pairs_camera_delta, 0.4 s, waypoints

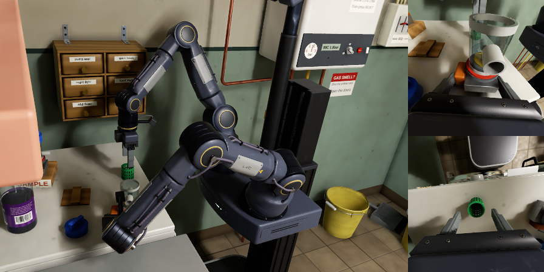R -279 81 1307, -10 89 44, 40 44 -80, 72. L -246 254 1117, -15 2 99, 99 3 15, 93. Base. Camera 765, 10 -89 -44

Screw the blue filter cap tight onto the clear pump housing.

R: position x=-4 y=+25 z=+11 rotation rx=+0.0 ry=+0.1 rz=+0.1 | L: position x=+0 y=+0 z=+1 rotation rx=-0.5 ry=+0.1 rz=-0.1 grip=-10 | base forward=+0 left=+0 turn_left=+0.0
